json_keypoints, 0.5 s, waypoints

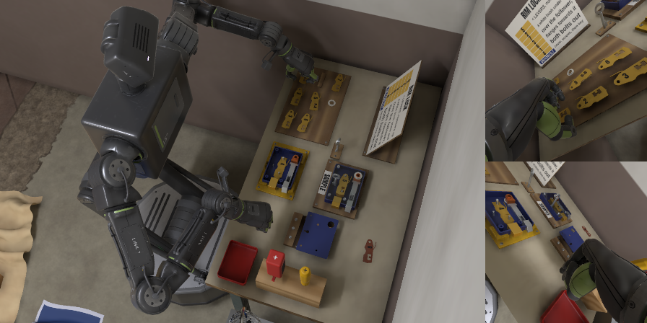R 374 -105 91, 0 -1 -100, 91 41 -1, 0, tips 21 44 80, 18 47 124, 6 44 74, -10 40 66, -22 39 60. L 339 448 37, 2 1 -100, -100 1 -2, 20, tips 17 -23 106, 17 -71 108, 6 -43 74, -10 -40 66, -21 -39 60. Base. Camera 669 -725 1755, -22 42 -88, 94 33 -7
{"right": {"points": [374.7, -103.9, 211.1, 365.2, -108.7, 91.1, 383.4, -100.6, 91.0], "thumb": [21.2, 44.3, 80.5], "index": [17.8, 46.6, 124.1], "middle": [6.0, 43.8, 74.4], "ring": [-9.9, 40.1, 66.5], "little": [-22.1, 38.6, 59.6]}, "left": {"points": [336.5, 445.8, 156.5, 319.1, 447.8, 36.1, 358.7, 447.3, 36.9], "thumb": [16.7, -22.5, 106.1], "index": [16.9, -71.1, 107.6], "middle": [6.3, -43.2, 74.1], "ring": [-9.6, -40.3, 66.2], "little": [-21.4, -39.1, 59.8]}, "base": [0.0, 0.0, 0.000]}

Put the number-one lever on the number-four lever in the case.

{"right": {"points": [374.8, -103.7, 211.1, 365.2, -108.5, 91.2, 383.4, -100.4, 91.0], "thumb": [21.1, 44.5, 80.5], "index": [17.6, 47.6, 125.0], "middle": [6.0, 43.8, 74.3], "ring": [-10.0, 40.2, 66.6], "little": [-21.8, 38.8, 59.6]}, "left": {"points": [333.8, 475.0, 149.9, 317.5, 475.5, 29.3, 357.3, 475.1, 30.5], "thumb": [16.6, -22.5, 106.1], "index": [16.9, -71.1, 107.5], "middle": [6.3, -43.2, 73.7], "little": [-21.3, -39.1, 59.9]}, "base": [0.2, -0.1, 0.000]}
